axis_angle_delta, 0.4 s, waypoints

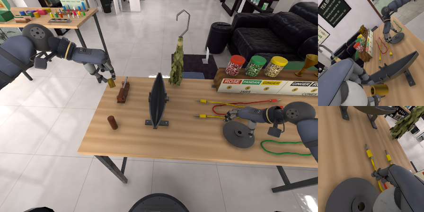R 450 -357 51, -1 -2 -100, 73 68 -2, 96, tips 15 -12 123, 21 106 124, 4 106 125, -13 107 121, -28 104 102. L 540 202 255, 8 -27 -96, -14 95 -28, 9, tips 15 -29 124, 16 -62 125, 7 -45 63, -10 -43 56, -22 -42 51. Base. Camera 127 1 589, 64 1 -77, 1 -100 0

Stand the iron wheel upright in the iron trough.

right position: 0.1 0.0 -2.3; rotation: 0.47 -0.75 -0.46 0.1; thumb: 0.0 0.0 0.0; index: 0.0 0.0 0.0; middle: 0.0 0.0 -0.1; ring: 0.0 0.0 0.0; little: 0.0 0.0 0.0
left position: 0.0 0.0 0.0; gripper: 0.0; thumb: 0.2 -1.8 -0.6; index: 0.3 1.8 -0.6; middle: 0.0 0.0 0.0; ring: 0.0 0.1 0.0; little: 0.0 0.0 0.0
base: 0.0 0.0 0.0
